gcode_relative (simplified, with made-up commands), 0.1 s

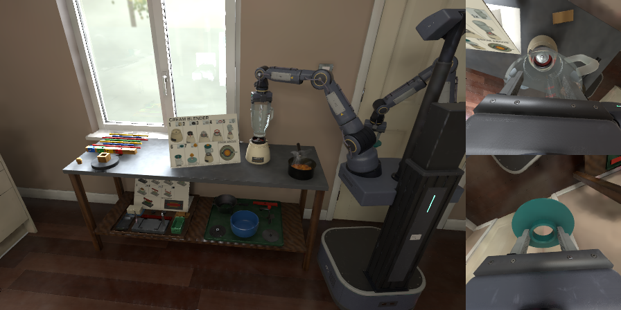R 342 -33 149, 23 -12 -97, 46 89 0, 55. L 395 626 304, 0 0 -100, 13 -99 0, 80. Base. Camera -1026 864 811, 88 -5 -48, -6 -100 0

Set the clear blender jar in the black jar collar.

T1 G91 G1 X0.0 Y0.0 Z0.0 A0.0 B0.0 C0.0 S44.7
T2 G91 G1 X0.5 Y0.5 Z-0.4 A-0.3 B0.2 C0.3 S83.8
